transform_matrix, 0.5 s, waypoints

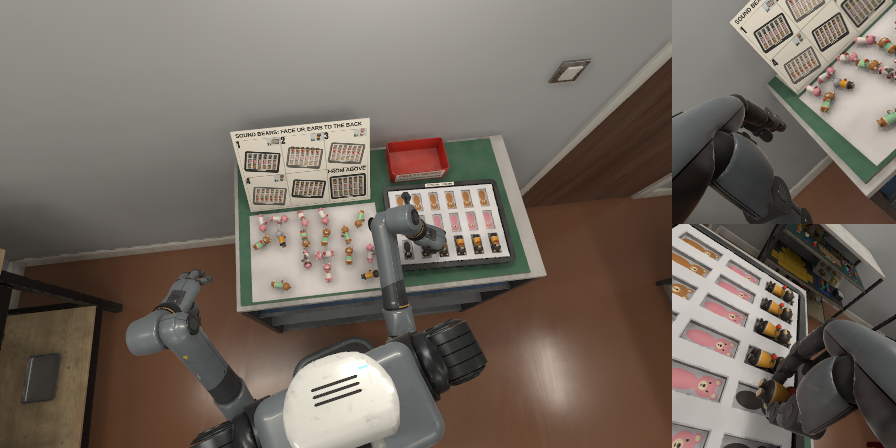R 353 -414 980, 0 0 -100, -56 -83 -1, 7, tips 16 30 124, 25 62 125, 6 45 63, -13 42 57. L 420 249 1111, 0 -1 -100, -89 45 0, 96, tips 17 13 122, 29 -106 123, 6 -107 125, -18 -107 121. Base. Camera 129 -19 2093, 33 -13 -93, -39 -92 -1
right matrix: 0.832 -0.555 0.003 0.353 -0.555 -0.832 0.005 -0.414 0.000 -0.005 -1.000 0.980; gripper: 0.007; thumb: 0.016 0.030 0.124; index: 0.025 0.062 0.125; middle: 0.006 0.045 0.063; ring: -0.013 0.042 0.057
left matrix: -0.446 -0.895 -0.001 0.420 -0.895 0.446 -0.006 0.249 0.006 -0.002 -1.000 1.111; gripper: 0.096; thumb: 0.017 0.013 0.122; index: 0.029 -0.106 0.123; middle: 0.006 -0.107 0.125; ring: -0.018 -0.107 0.121
base: 0.000 0.000 0.000

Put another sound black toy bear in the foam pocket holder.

right matrix: 0.830 -0.558 0.003 0.350 -0.558 -0.830 -0.003 -0.425 0.004 0.000 -1.000 0.974; gripper: 0.000; thumb: 0.019 0.041 0.121; index: 0.024 0.052 0.121
left matrix: -0.446 -0.895 -0.001 0.419 -0.895 0.446 -0.006 0.249 0.006 -0.002 -1.000 1.111
